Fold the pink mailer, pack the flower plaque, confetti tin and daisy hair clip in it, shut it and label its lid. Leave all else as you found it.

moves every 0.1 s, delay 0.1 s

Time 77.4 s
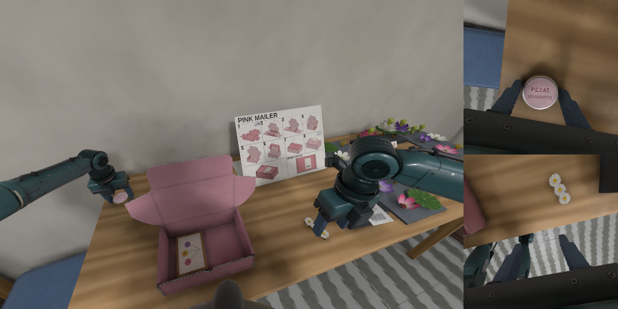C537 R562597305500600500596500528060e629548269 L394635359496599513596500528059e391560280

hold
L500499499
L500491500
L499482500500500500490
L500473500
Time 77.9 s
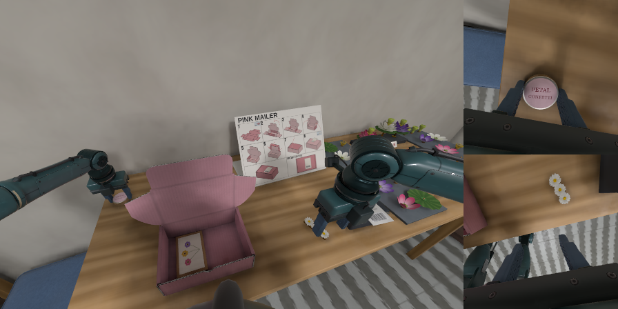C537 R562597305500600500596500528060e629548269 L394634359496599513596500529054e391559280

L500468500
L500468500
L500472500
L500483500
hold
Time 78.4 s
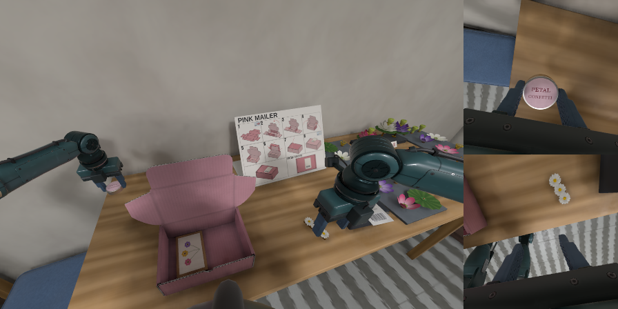C537 R562597305500600500596500528060e629548269 L394618359496599513596500529054e387553278

hold
hold
L500487500
L501472499
L505461491500501500500e491483493
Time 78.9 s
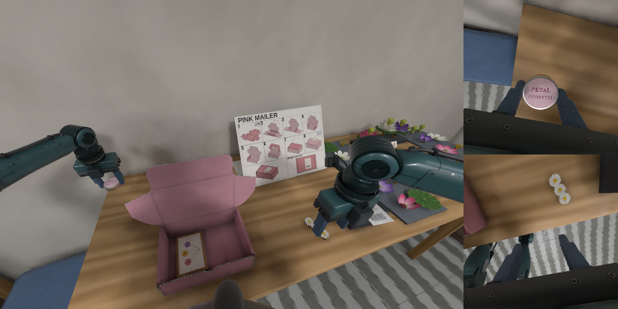C537 R562597305500600500596500528060e629548269 L394613359496599513596500529054e387552277

L510459481500502500500e486483485
L517472466500503500500e481487475
L524488454499504500500
L527496449499505500500
L528497449499505499500
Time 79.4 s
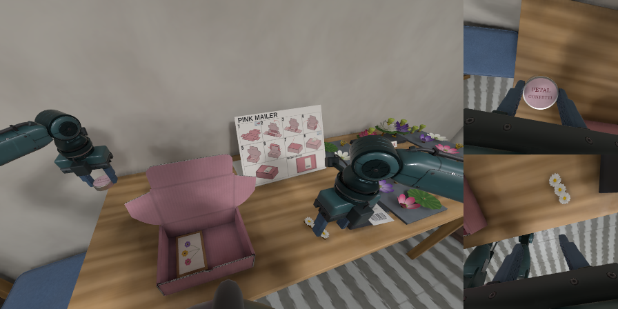C537 R562597305500600500596500528060e629548269 L403598343496599514597500523054e379545267

L528498448499504499500
L527498448499504500500
L527499448499505500500
L527500447499505499500
L526500447499505499500
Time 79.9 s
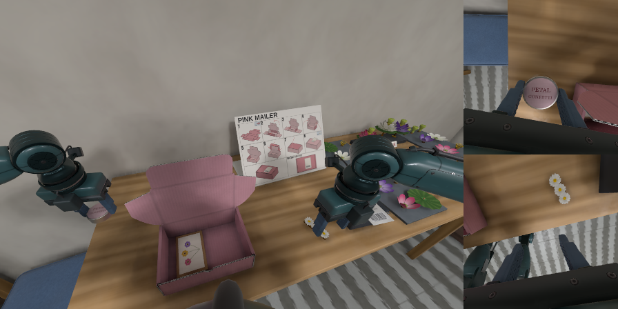C537 R562597305500600500596500528060e629548269 L418596315498599514599500514054e372543250

L527500451499505500500
L534501468499505500500
L540501490499506500500
L537500511499505500500e512505545
L529500523500504499500e516505542
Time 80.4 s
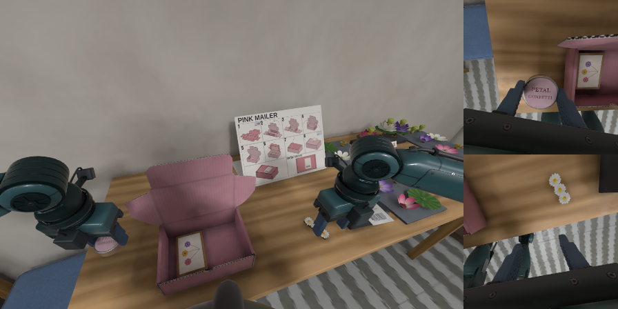C537 R562597305500600500596500528060e629548270 L437596299499599514600500504054e372544250

L516500517e509504523
hold
hold
L500499500
B499499501
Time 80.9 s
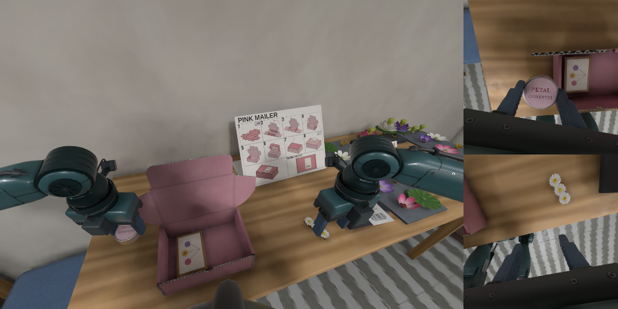C537 R562596305500600500596500528060e629548270 L442596304500599514600500502054e376545261

B494497510
B485493527
B475488544
B468485555
B466483560
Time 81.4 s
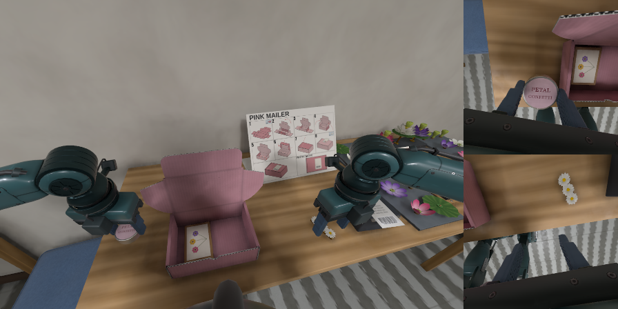C537 R562596305500600500596500528060e629547268 L442596304500599514600500502054e376545266

B468484557
B473487548
B482491533
B492496514
hold
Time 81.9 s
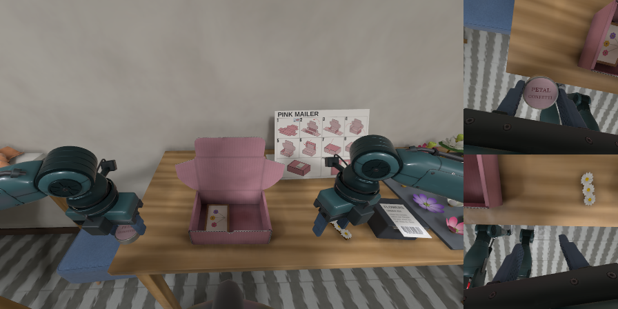C537 R562596306500600500596500528060e629548270 L442596305500599514600500502054e376545263

hold
hold
hold
hold
hold
L517502509
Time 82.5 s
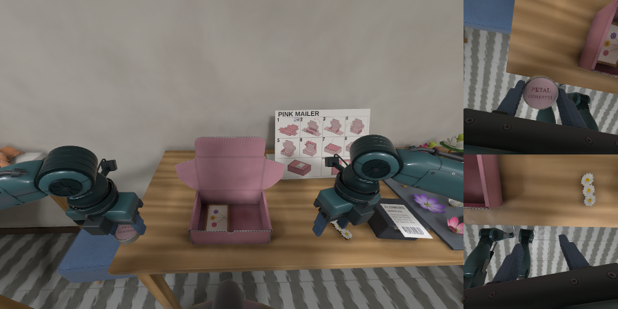C537 R562597305500600500596500528060e629548269 L442596304500599514600500502054e376545261

L534504518
L546506524
L551507527
L554507528
L555507529e550505542
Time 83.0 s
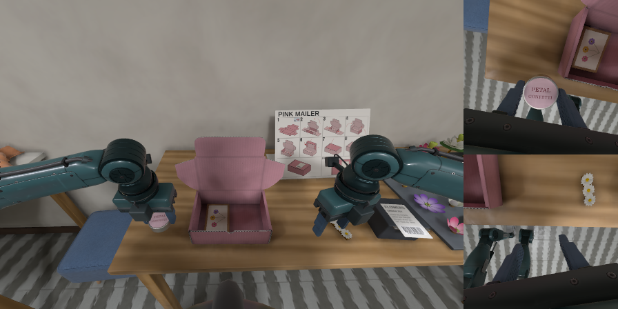C537 R562596305500600500596500528060e629548269 L461599314500599513600500502054e390549282

L555507528e552502536
L554506529
L554507529
L554507528
L555507528
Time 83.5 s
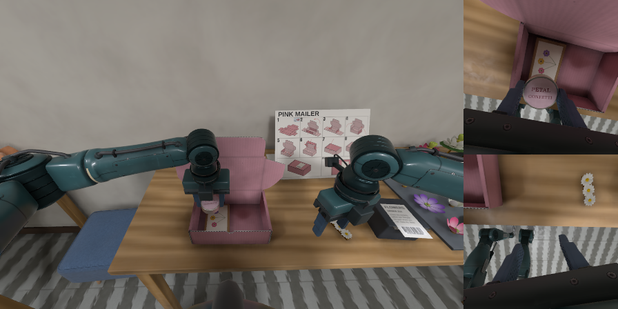C537 R562597305500600500596500528060e629548270 L491603330500599513600500502054e420552301

L552511529
L538527526
L522543522e532514499
L509552515
L502552508
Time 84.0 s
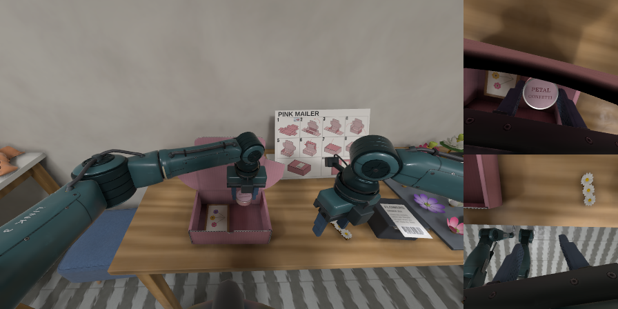C537 R562597305500600500596500528060e628548270 L515615344499599513600500502054e447557305

L499542503
L499528501501500500512
L499514500
hold
hold
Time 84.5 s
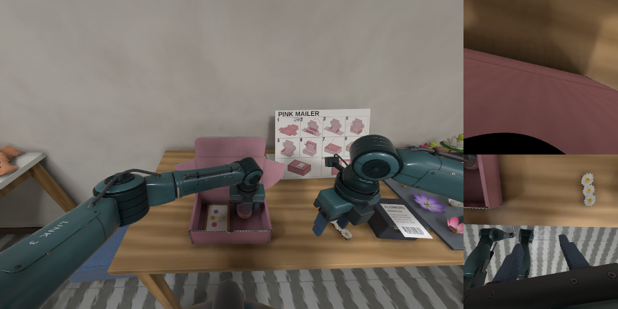C537 R562597305500600500596500528060e629548269 L515634346500599514600500502064e451566302

hold
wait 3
L500500501
L500500502
hold
hold
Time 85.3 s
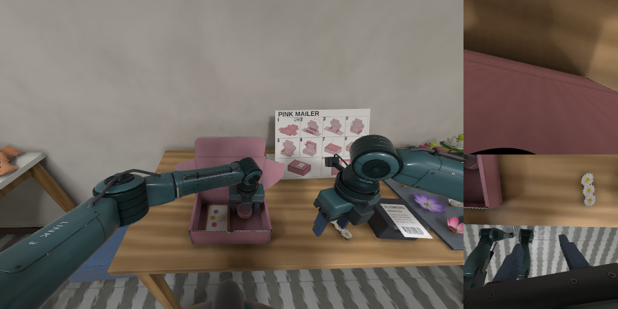C537 R562597305500600500596500528060e629548269 L515634347500599514600500502066e451566302

hold
R514505511500499500497 L500483497
R529511523500497500497 L500465495
R539515531500497500500 L499453493e488477507
R544517534500496500500 L495449490e485474507
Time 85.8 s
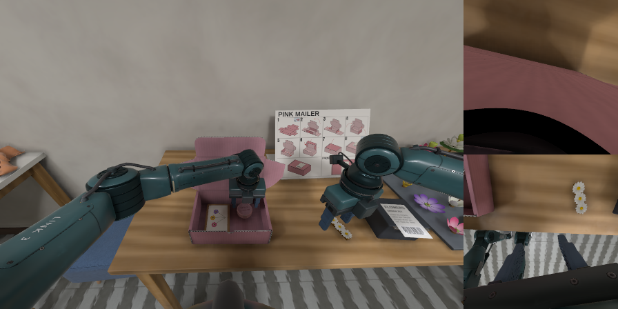C537 R570600312499600500595501530057e630548267 L515624345500599514600500502066e449563304

R545519535500496499500 L481456485498502500500e473480504
R542524534501496499500 L467467479497504501500e461485500
R531537525501497499500 L456480476497505501500
R519548514 L451489474497505501494
R508548506 L449493473496505501500
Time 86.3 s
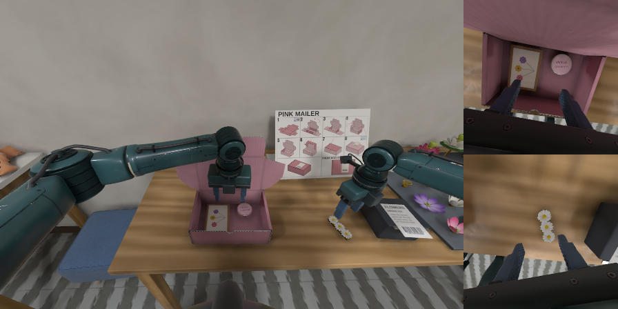C537 R591615329500600500593500536057e631550265 L500605335501599512600500496066e431553304

R502539502 L449493473496505501500
R499522500 L449493473496505500500
L448493473496505500500e452494473
L449494473496505501500e454491470
R500500500500499500500 L449494473496505501500
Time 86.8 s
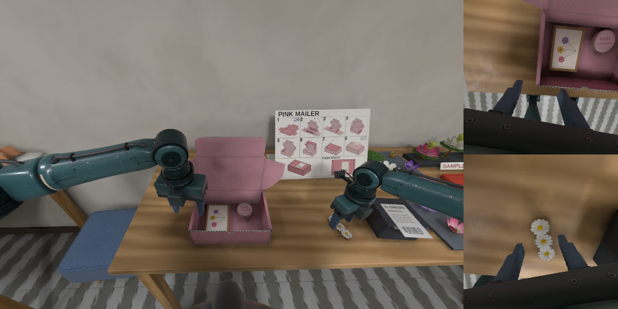C537 R592629330500600500593500536057e629555267 L472600320501600506599500486060e403551293

L449493473496506501500
L450493474496505501500
L456494477497504500500
L465496481497504500500
L480498489
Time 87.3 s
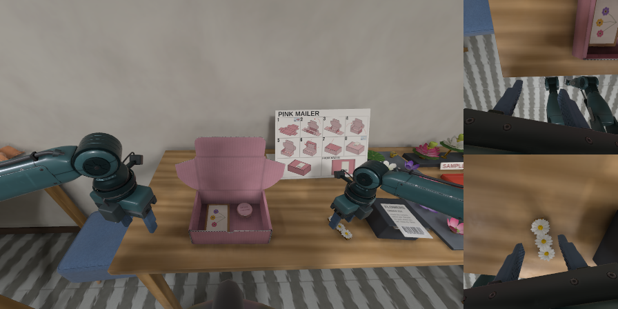C537 R592629330500600500593500537057e629555267 L446596307501600501597499477060e382547271

L493500496
hold
L500500500
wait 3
R500499501
hold
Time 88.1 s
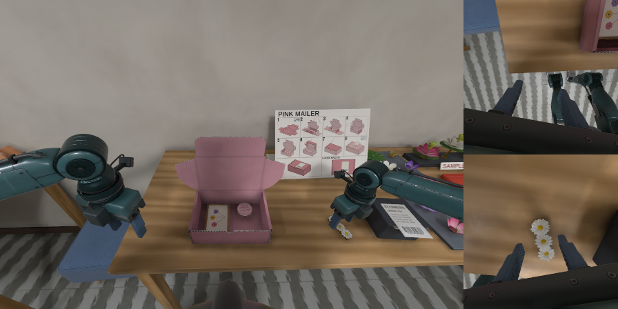C537 R592629330500600500593500537057e629555267 L443596305500600500597500476060e378546266

hold
hold
R503508500500501500500
R505516500
R504517499
R501514499500500500463
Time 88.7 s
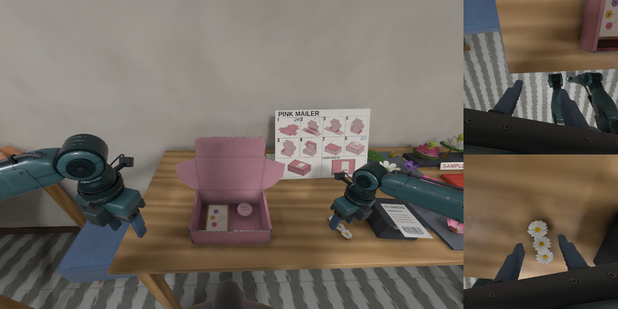C537 R593632330500600500593500536057e628556267 L443596305500600500597500476060e378546266

R500509500
hold
hold
hold
hold
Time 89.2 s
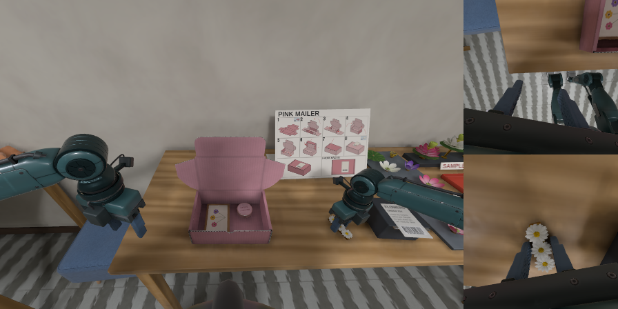C537 R593636330500600500593500536032e628558267 L443596305500600500597500476060e378546266

R500498500
R500491500
R500483500e503490499
R499474500
R499468500
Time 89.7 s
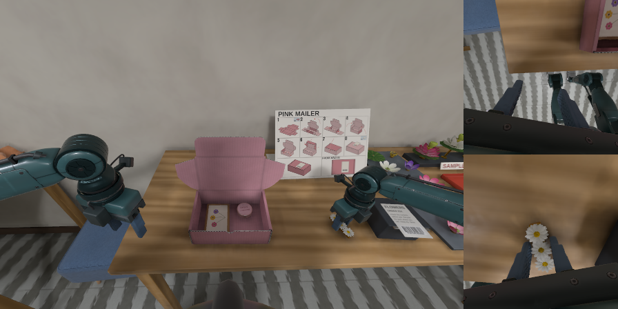C537 R593632330500600500593500536031e629556267 L443596305500600500597500476060e378546266

R500467500
R500471500
R500483501
hold
hold
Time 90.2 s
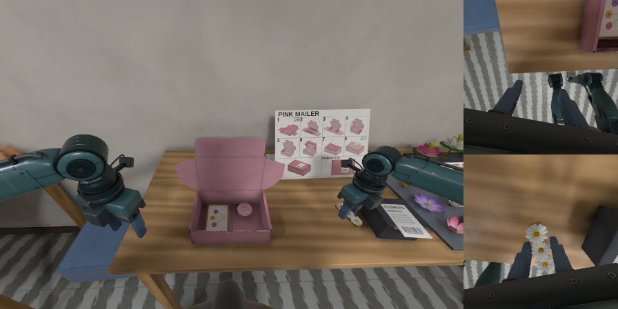C537 R593617330500600500593500536031e630551265 L443596305500600500597500476060e378546266

hold
R497483500
R491469500500498500500
R473474500500489500500
R453488499500478500500
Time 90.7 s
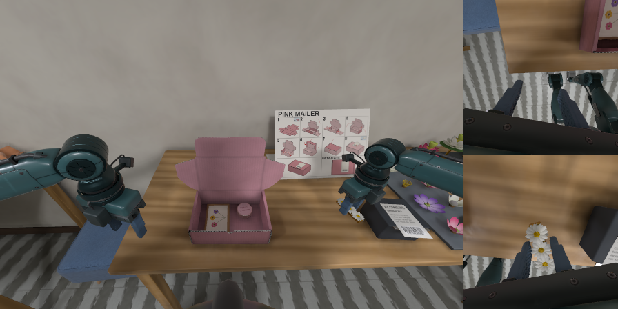C537 R592610330500600500593500537031e630550265 L443596305500600500597500476060e378546266

R444495500500474500500e483505528
R442498500500474500500e479505531
R442499499499475500500e475505533
R442499499499475501500e472504533
R442499500500474501500
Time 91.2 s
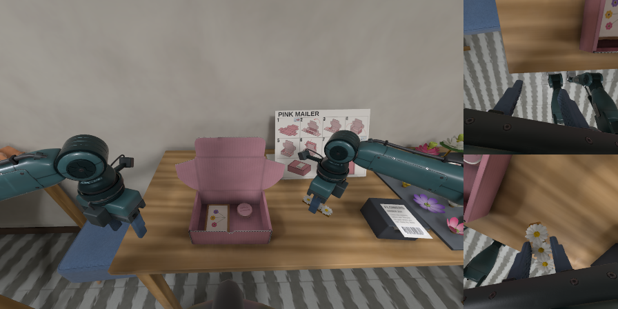C537 R562607329501600500567500575031e620552281 L443596305500600500597500476060e378546266

R442499499500474500500
R442499499500475500500
R442499500500475501500
R443502499500474501500
R448508499501475501500
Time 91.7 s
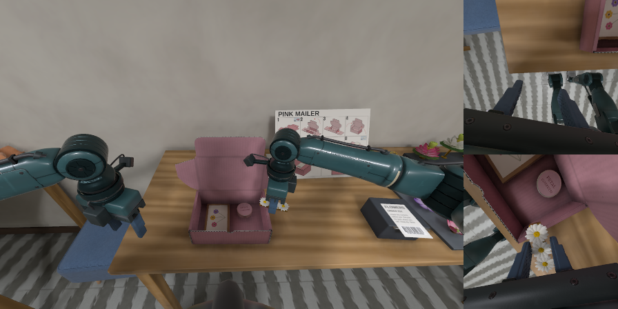C537 R530606329500600500523500597031e599554298 L443596305500600500597500476060e378546266

R464526500501484500500e470510510
R483545500500494500500e484518501
R495552499e492523496
R500549499e496522494
R501538500
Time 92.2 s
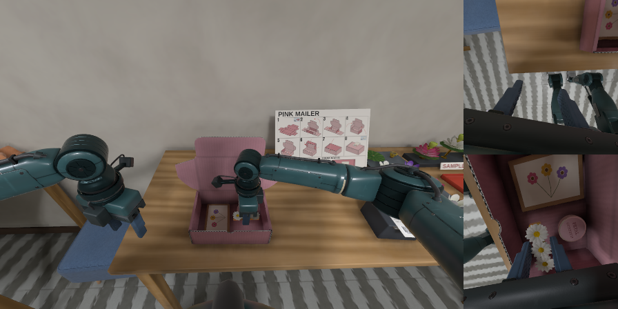C537 R513623328500600499498501600031e584562302 L443596305500600500597500476060e378546266

R501525500501500500512
R501512500
hold
hold
hold
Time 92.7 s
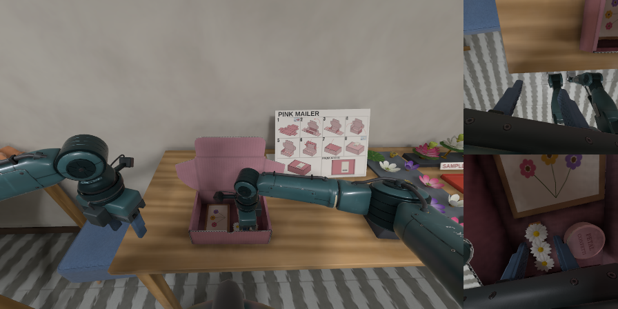C537 R514635328500600500498500600043e583568301 L443596305500600500597500476060e378546266

hold
R500480500 L505491513503509497484
R499459500 L510482526505519494500
R500447501 L513476534506524491500
R504445501499500501497 L515474538507528490500
R520452503499500506500 L516472541509529489500e508493514
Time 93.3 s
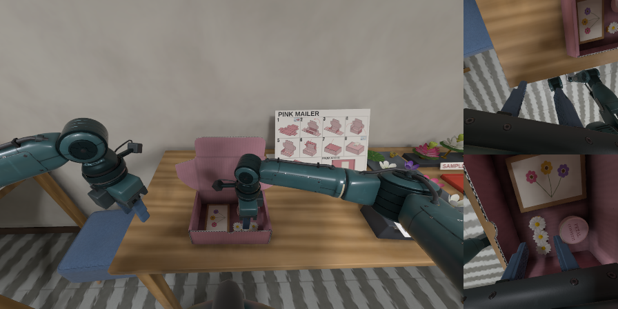C537 R514620328500600501498499600043e585561302 L446589314509599505589494454044e380545269

R537462506499500511500e547484483 L517471542509529489500
R549471508499500514500e556487472 L518472542508530490500
R553477509500500515500 L520475541508530490500
R554481510500500515500 L523479541509530489500
R551480515500500516500 L527482540509529489500
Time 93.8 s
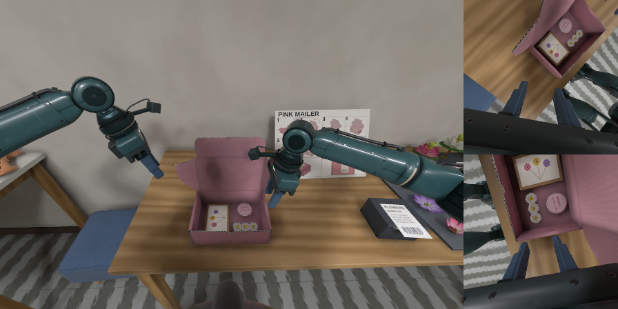C537 R534600332480598500498500600040e609554292 L456574337532594508548491413044e388542280

R538482531499500516500 L531486537508528490500
R521486545499500516500 L535490533508525491500
R499494547500500514500 L543497522505515494500
R483502540500501511500 L549503510502505498500
R474509522500501506500 L545505502
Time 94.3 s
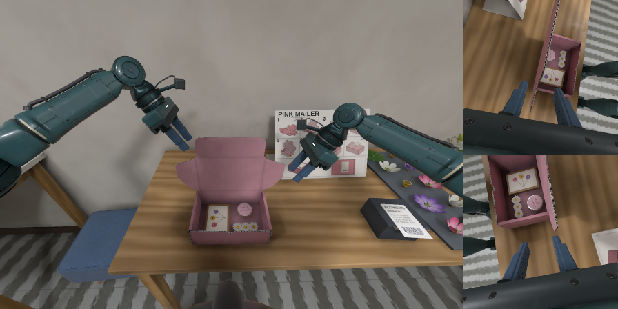C537 R550591350452588499497500600040e615554286 L474568355550586501503499400044e406543296

R473513507e486504511 L534505500
R482509500 L518503500
R493502500
hold
hold
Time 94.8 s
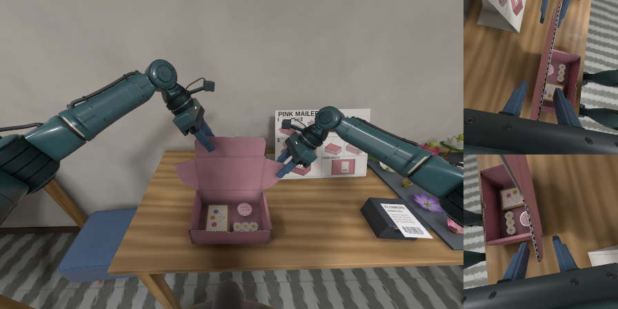C537 R540595356447585499498500600040e608556292 L489569356550587501502500400044e416543301

R500501499500500500460 L500500500500500500460
L500500500500500500460
L500500499500500500461
hold
hold
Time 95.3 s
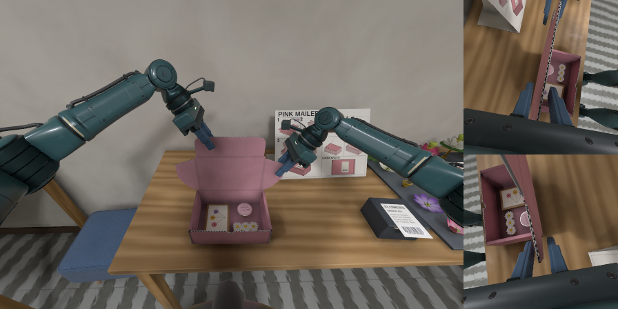C537 R539595355447585499498500600019e608556292 L489569356550586501502500400021e415543300

hold
hold
hold
L500500500501500500500
L500500498506500500500
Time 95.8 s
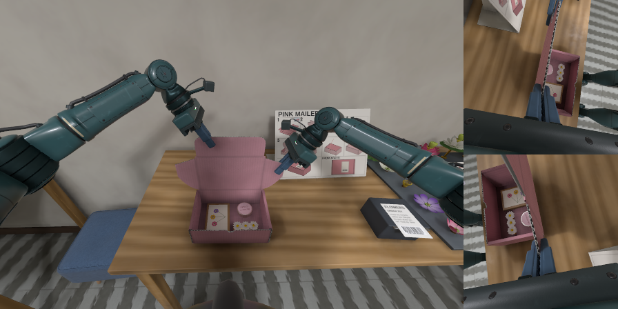C537 R539595355447585499498500600002e608556292 L489569356550586501502500400002e415543300

L500500495512501500500e483500492
L500501492520501501500
L500503491527500501500
R500500500500500500500 L500505490531500501500
L500507490534500501500
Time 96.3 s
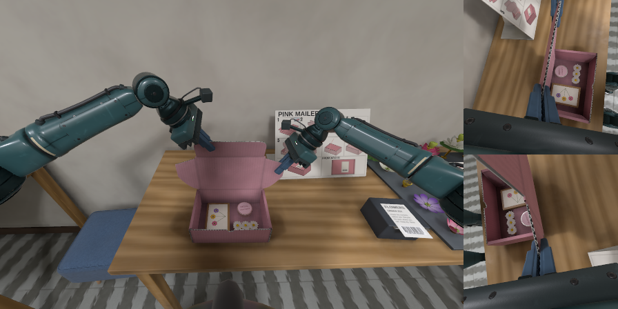C537 R540595356447585499498499600002e608556292 L490569353550581532502535406002e405545295

L500509491535500501500
L499510493534500501500
L500510495532500501500
L500510496531500500500e493540479
L500510497531500500500e500552475
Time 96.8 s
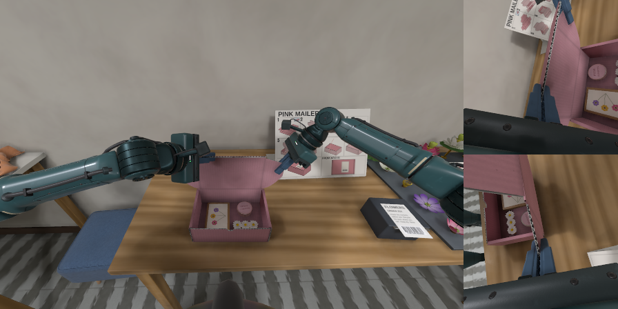C537 R540595356447585500498499600002e608556292 L490573347549545574501585447002e393556283

L501509499531500500500e506561469
L501508500531499500500e511561463
L500507501529498499500e514552464
L499506502525499499500e516542468
L500504503518499500500
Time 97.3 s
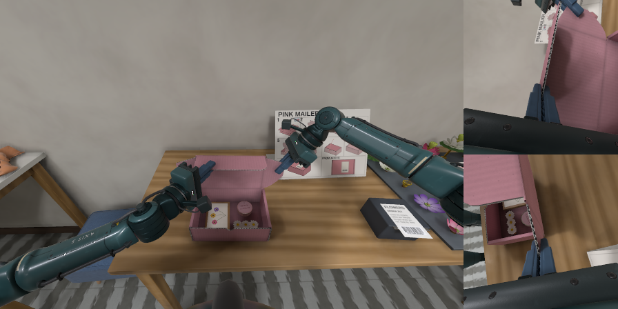C537 R540595356447585500499499600002e608556292 L490579345550500587500600500002e395585265

L500501502509498500500
L500497502498498499500
R499501499 L500494502488499499500
L500492503480499499500
L500491504475499499500
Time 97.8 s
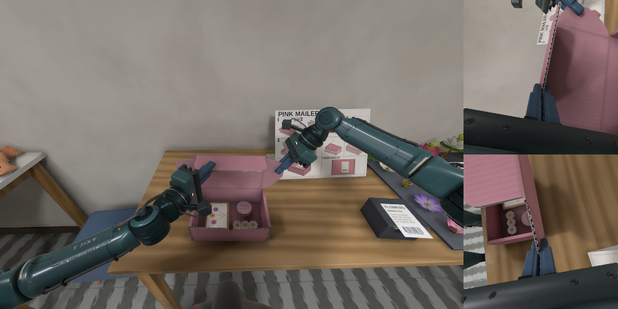C537 R540595356447585499498500600002e608556291 L490579345550503587499600497002e396588263

L500491504472499499500
L499491505471499499500
L500492505472499500518
L500494505476498500500
L500496503484499499500
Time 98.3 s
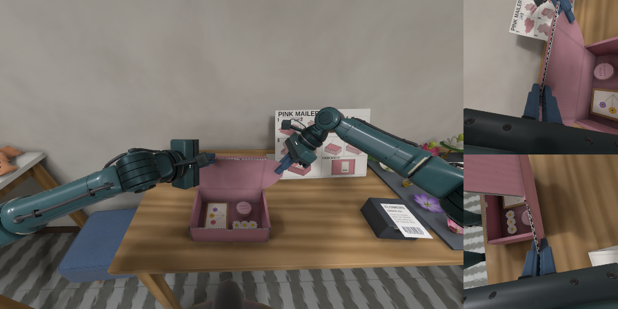C537 R539595355447585499498500600002e608556292 L490573347549546574500585447011e394567279

L499497500
L492493492499500500514
L482485481
L471486482492499500500
L461494494479500500500e482483485
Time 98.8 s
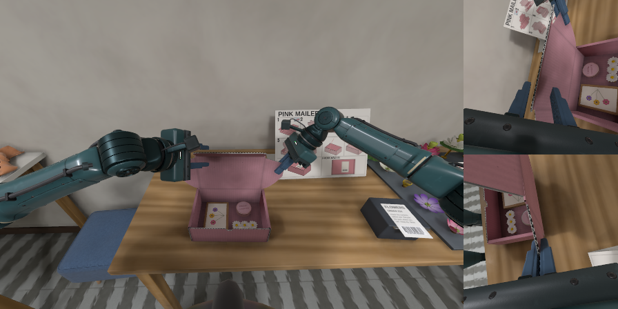C537 R539595355447585499498500600002e608556292 L484569343549554568501578437034e391561279

L456501504470501499500e488486490
L454505510467501498500e496487499
L458510516466501498500
L468518522467501498500
L479527524470501499500
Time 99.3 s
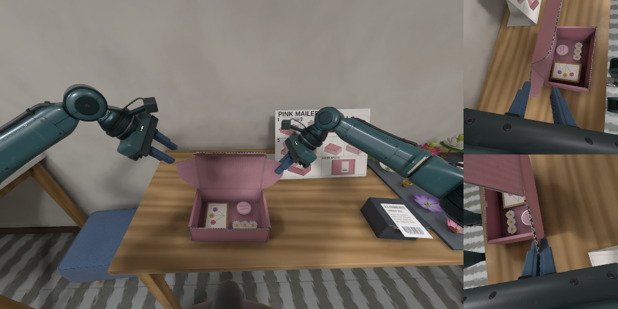C537 R540595355447585499498500600002e608556292 L461571347552581528502531405034e387554277

L494537520477501500500
L508544515485500500500
L516541508493499500500
L517532503498499501466
L511518500
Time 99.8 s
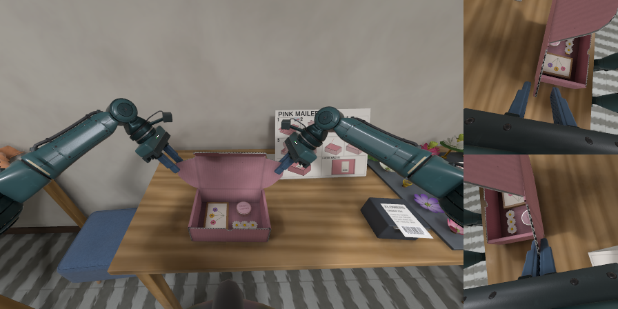C537 R539595355447585499498500600002e608556292 L462592355554584500501500400034e400559288

hold
L500501500
hold
hold
R500500499500501500500 L500500500500499500500
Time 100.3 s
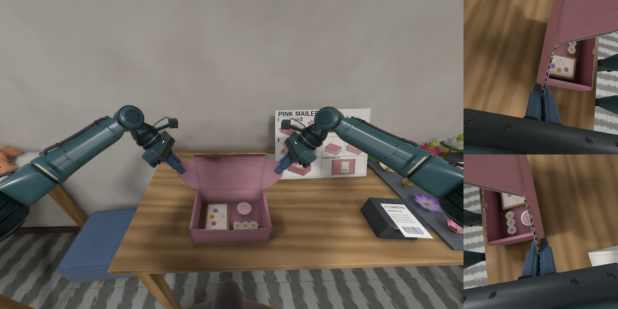C537 R539595355447585499498500600002e608556292 L463595355553585501502500400002e401561289

R499499496500506500500 L500500498500495500500
R498499492500512500500 L501500495500488500500
R497499489501521500500 L502500491500479500500
R496499487500528500500 L503501488499471500500
R494499486500534500500 L506501487499466501500e482497483
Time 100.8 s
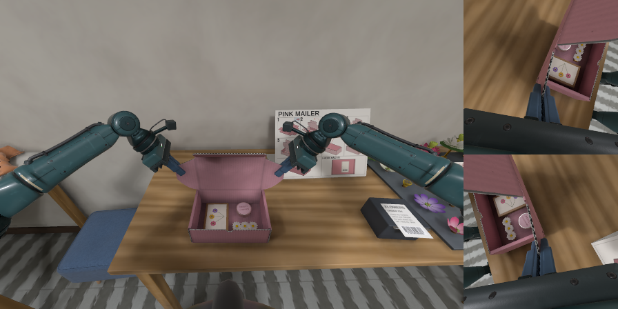C537 R539595352449585513523499597002e613556287 L464594353551585515526501404002e396562284

R492499487500537500500 L508501487499463501500
R489499488500538500500 L510502487499462501500
R488500489500538500500 L511502488499462501500
R486500491501538500500 L513502490499462501500
R485500492502537500500 L514503491500463500500
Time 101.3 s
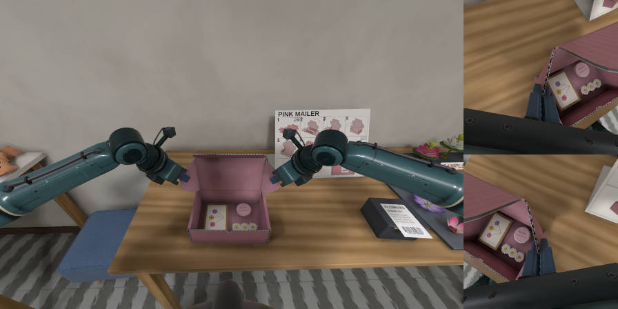C537 R535595345469584544582500558002e618556283 L468594346529584546584500445002e391562278

R485501492504535501500 L514504492503465500500
R485503492506533501500e469512522 L513505492505467499500
R487505492509528502500 L512507492508472498500
R489507491512522502500 L510509492511478498500
R492510489517513502500 L507512489516486498500
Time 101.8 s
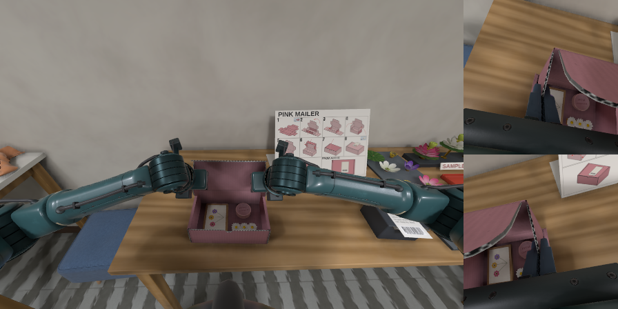C537 R528597340501576564600501498002e603563293 L475596342498576565600499505002e404570287

R495512487520506501500 L504515487520493499500
R498515486522501500500e499518492 L501517487522498500500
R499516487523498499500e501516491 L500518488522501502500
R500517488523496498500 L499519489522503503500
R500517489521495498500 L499519491521503504500e496512486
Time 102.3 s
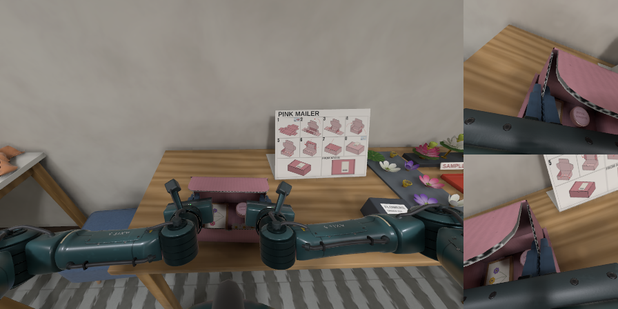C537 R527604334506544590599506491002e599573290 L476603335493544590599492512002e406580281

R500515492518495497500 L498517494518503505500e499509491
R500513494514496498500 L498513496514503505500e500507494
R499507496508497499500 L499508498507501504500e501504497
hold
hold
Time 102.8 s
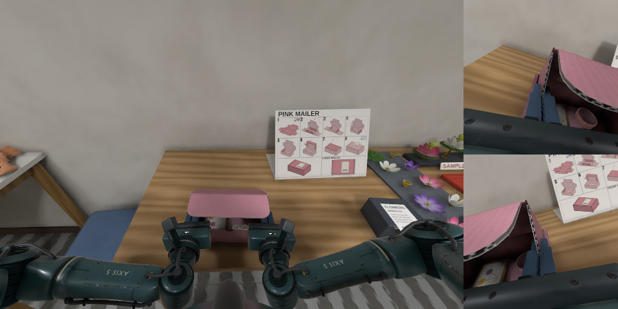C537 R528609331502519598600504497002e599580286 L476609332497518598600494504002e404585275

hold
L499503505499503504520
L497503508499506506500
R498501499 L497501504500504505500
L499497496
